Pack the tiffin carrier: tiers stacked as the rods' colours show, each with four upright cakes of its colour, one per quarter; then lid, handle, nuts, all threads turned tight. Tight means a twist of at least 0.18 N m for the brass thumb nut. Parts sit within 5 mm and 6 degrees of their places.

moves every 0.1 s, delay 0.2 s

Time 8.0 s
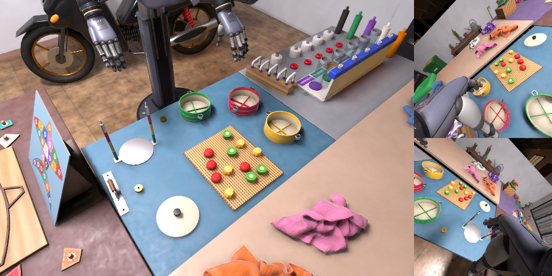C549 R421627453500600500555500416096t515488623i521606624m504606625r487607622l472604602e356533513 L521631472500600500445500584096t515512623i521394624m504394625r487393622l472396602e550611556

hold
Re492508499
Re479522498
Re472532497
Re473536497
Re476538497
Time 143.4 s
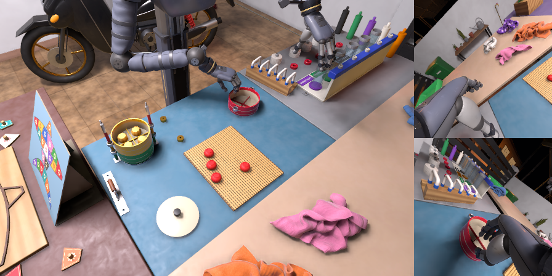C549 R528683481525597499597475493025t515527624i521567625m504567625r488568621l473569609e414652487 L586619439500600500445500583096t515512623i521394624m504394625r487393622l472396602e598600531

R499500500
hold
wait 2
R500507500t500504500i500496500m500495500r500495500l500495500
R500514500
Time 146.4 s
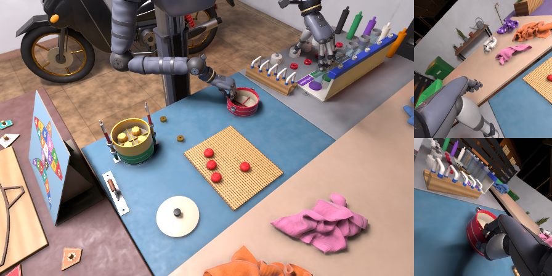C549 R528694481525597499597475493000t518539624i524554626m504548624r488547622l473553609e413653489 L586619439500600500445500583096t515512623i521394624m504394625r487393622l472396602e598600531

R498472497
R495463494500501500500
R489457488t498529486i496482491l501498500
R483455481500502500500t499532483i496480490m501493496r501496498
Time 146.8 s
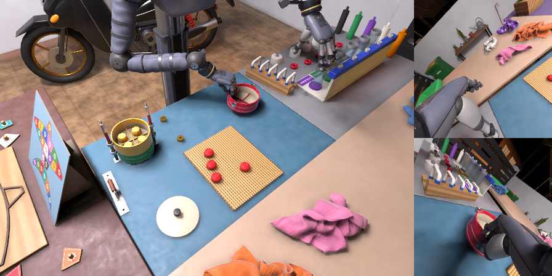C549 R528686480525597499597475493000t518539624i524554626m504548624r488547622l473553609e413652488 L586619439500600500445500583096t515512623i521394624m504394625r487393622l472396602e598600531

R478458476t500535480i497477488m501492495r501495497
R474461473500502499500t501536479i500475487l500498499
R471465471500503499500m502491495
R468468470500503500500t501535480i499475487
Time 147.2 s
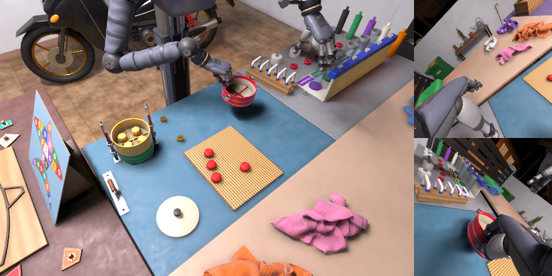C549 R520667471524597498596475491000t517540623i520555625m502548624r488546621l473552609e409649480 L586619439500600500445500583096t515512623i521394624m504394625r487393622l472396602e598600531

R466470470499503500500
R465472470499503500500
R463475471500503500500e462464489
R461477471500504500500t500535480l499499500
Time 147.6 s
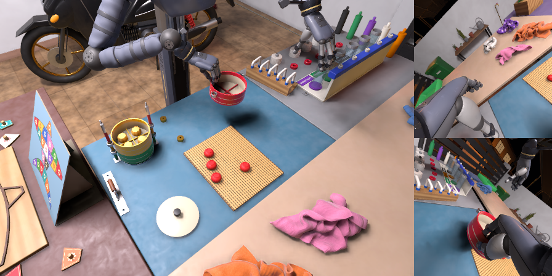C549 R506654458525597496596475486000t517540623i521554625m502548624r488546621l473552609e397638470 L586619439500600500445500583096t515512623i521394624m504394625r487393622l472396602e598600531

R459478472500504500500
R458479473500504500500
R459481475500503500500e460440504
R462484479499503500500t499535480m503491494r501496498l499498500e471463517
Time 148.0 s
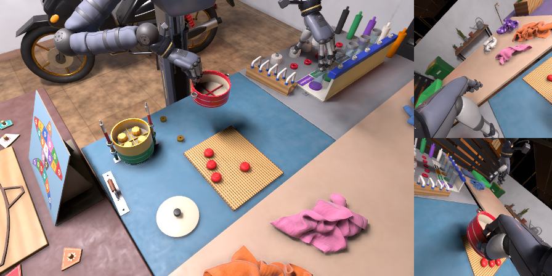C549 R489644445524597496595475481000t517540623i521554625m502548624r488546621l473552609e379620466 L586619439500600500445500583096t515512623i521394624m504394625r487393622l472396602e598599531

R464486481499503499500e481491529
R459486480500503500500e485510538
R453486479500504500500e490516540
R450487480499504500500t498535480m503490494r500497498l499497499e494517539
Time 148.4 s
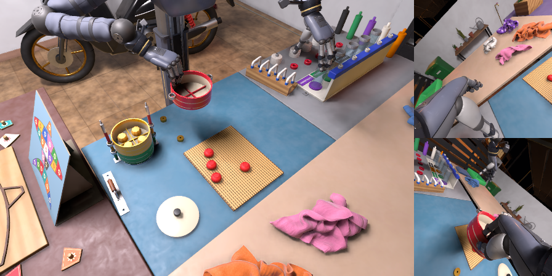C549 R473637436524597495594475477000t517540623i521554625m502548624r488546621l472552609e366603472 L586619439500600500445500583096t515512623i521394624m504394625r487393622l472396602e598600531

R449489482499504500500e497515535
R448491485500504500500
R447494486500504501500
R447496488500504501500
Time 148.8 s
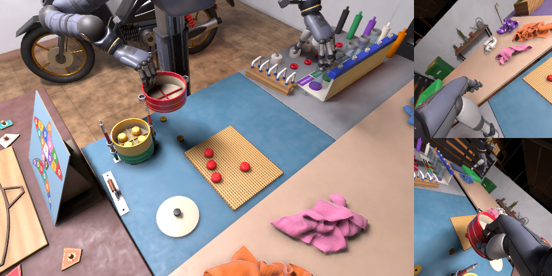C549 R452632427524597493593475472000t517540623i521554626m503548624r488546621l472551609e363609487 L586619439500600500445500583096t515512623i521394624m504394625r487393622l472396602e598599531

R448499489500504500500
R452504492500503500500
R460509495500502500500e501504515
R473512497500502500500t497535480r501497499
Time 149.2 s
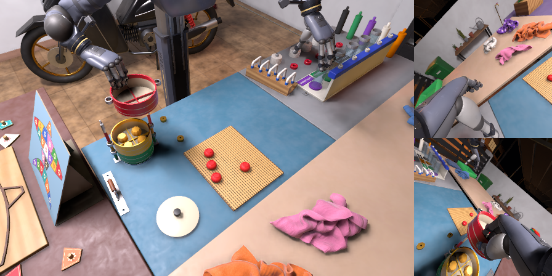C549 R430630422524597491591475467000t517540623i521554626m503547624r487546621l472551609e363614498 L586619439500600500445500583096t515512623i521394624m504394625r487393622l472396602e598600531

R486512499
R494508500
R498503500
hold
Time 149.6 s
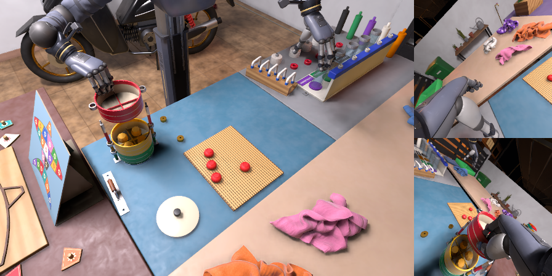C549 R420635421524597491590475465000t517540623i521554626m503547624r488546621l472551609e363615502 L586619439500600500445500583096t515512623i521394624m504394625r487393622l472396602e598600531

R500500501t496535480i498475486l500498499
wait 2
R500499500
hold
R500501500t495535480
R500507501497499498500
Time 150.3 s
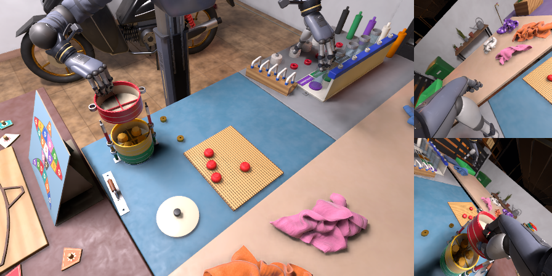C549 R419636420523597491590475465000t517540623i521554625m503547624r488546621l472551609e364616503 L586619439500600500445500583096t515512623i521394624m504394625r487393622l472396602e598600531

R500516502495499497500
R500526502496499498500
R500532501
R500528501
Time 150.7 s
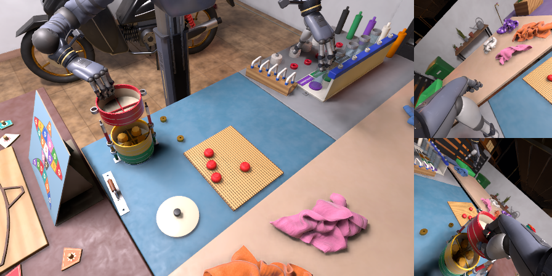C549 R420641421526596487590471467000t516540623i521554625m503548624r488546621l472551609e365618505 L586619439500600500445500583096t515512623i521394624m504394625r487393622l472396602e598600531

R500519500t494534480
R500510500
R500504501
hold
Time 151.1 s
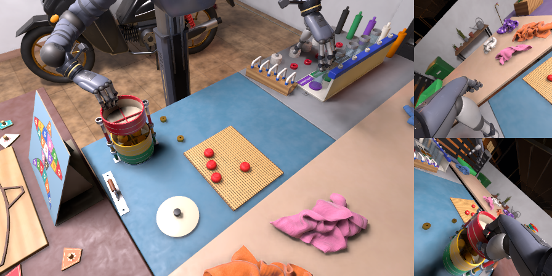C549 R420651421526596487590471468000t516540623i521554625m503548624r488546621l472551609e368622508 L586619439500600500445500583096t515512623i521394624m504394625r487393622l472396602e598600531

hold
hold
R500504500
R500510500
R500517500
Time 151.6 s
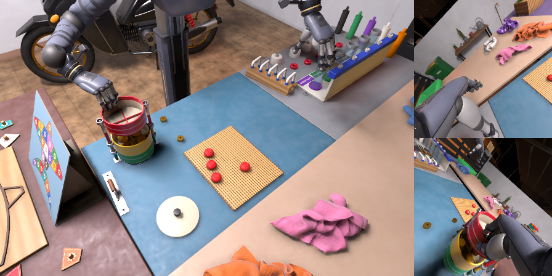C549 R420652421526596487590471468000t516540623i521554625m503547624r488546621l472551609e368623508 L586619439500600500445500583096t515512623i521394624m504394625r487393622l472396602e598600531

R501521501500499499500e503504501
R501522501
R500519500
R500514500
